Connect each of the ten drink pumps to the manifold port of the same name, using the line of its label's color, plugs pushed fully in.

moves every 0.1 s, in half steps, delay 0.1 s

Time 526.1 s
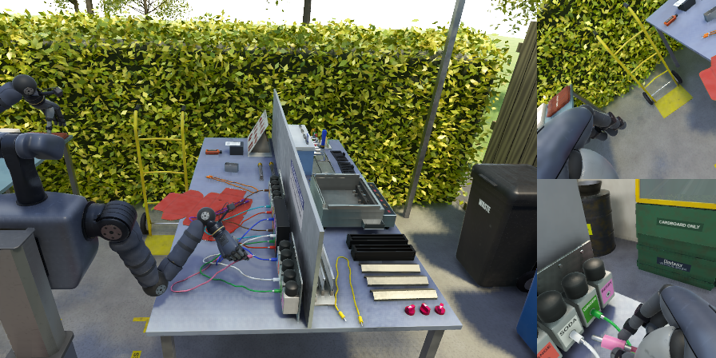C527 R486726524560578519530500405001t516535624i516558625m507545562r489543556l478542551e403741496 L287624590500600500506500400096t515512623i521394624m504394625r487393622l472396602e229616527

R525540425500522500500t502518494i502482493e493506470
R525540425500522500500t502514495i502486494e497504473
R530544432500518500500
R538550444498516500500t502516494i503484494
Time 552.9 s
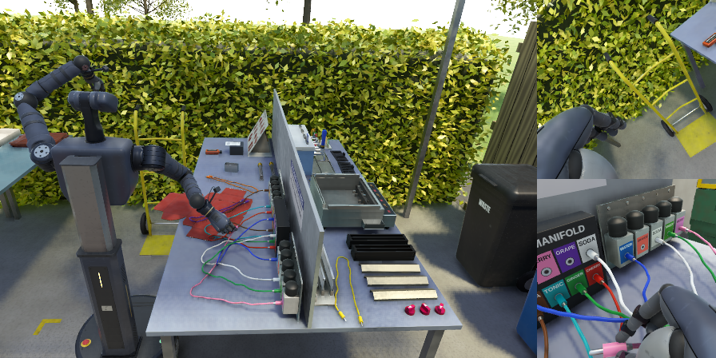C527 R469743595552578534555500416000t509535624i518555625m506545562r490543556l478542551e395710670 L278624714500600500507500400096t515512623i521394624m504394625r487393622l472396602e221615651

R523468510494532513500
R527470511496532510500
R538476513497532504500
R554484516498534498500
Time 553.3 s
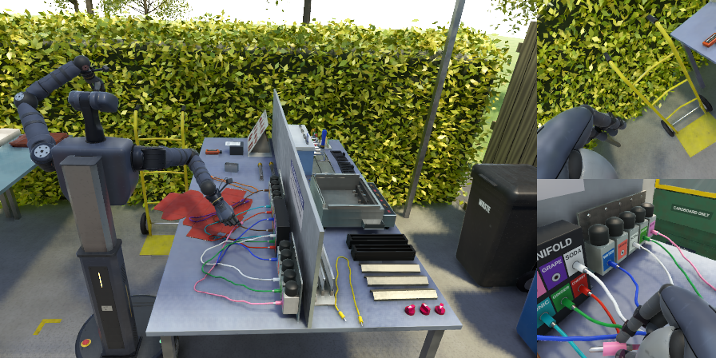C527 R473737597550584520536501407000t510536624i517555625m506545562r490543556l478542551e403687680 L278624714500600500507500400096t515512623i521394624m504394625r487393622l472396602e221616651

R566494518499528496500
R570502516501522496500t513534483
R573516513500520500500
R573526511499516504500
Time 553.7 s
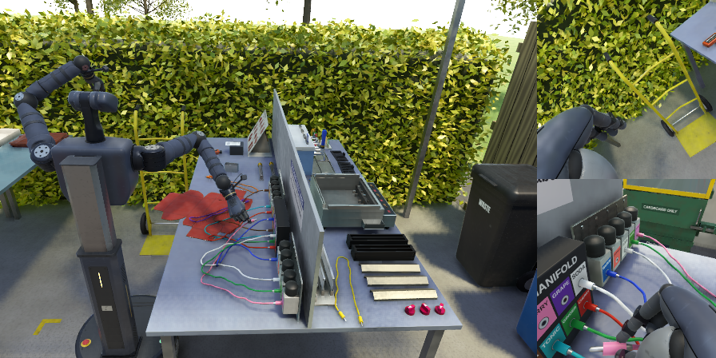C527 R486734600554584508514500401000t511536624i517555625m506545562r490543556l478542551e414663680 L278624714500600500507500400096t515512623i521394624m504394625r487393622l472396602e221616651

R564522507499510504500
R550514503
R528506503500502502500t510528488i504475488
Rt509521492i502483492r500501499
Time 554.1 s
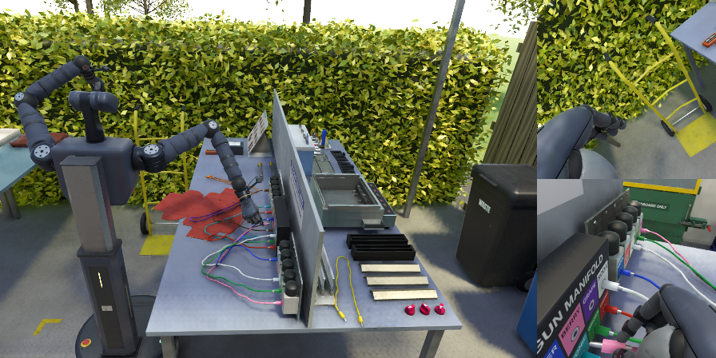C527 R502739602553585502504500400000t513536624i517555625m506545562r490543556l478542551e433644665 L278624714500600500507500400096t515512623i521394624m504394625r487393622l472396602e221616651

Rt508517494i502486494r500500499
R498498500
Rt503516495i503484494
hold
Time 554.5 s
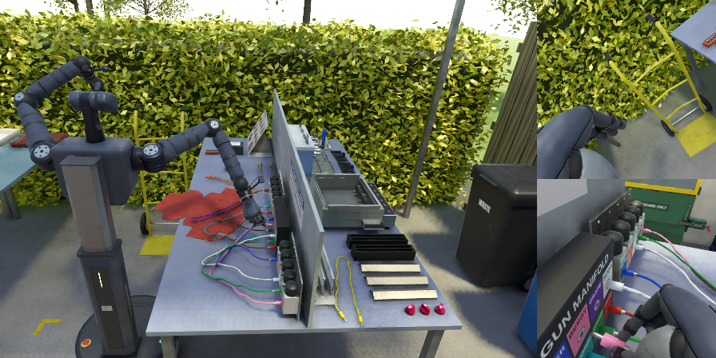C527 R503739602553585502503500400000t518536624i516557626m506545562r490543555l478542551e435642662 L278624714500600500507500400096t515512623i521394624m504394625r487393622l472396602e221616651

Re492510511
hold
Rt501516494i502483493e492516513
hold
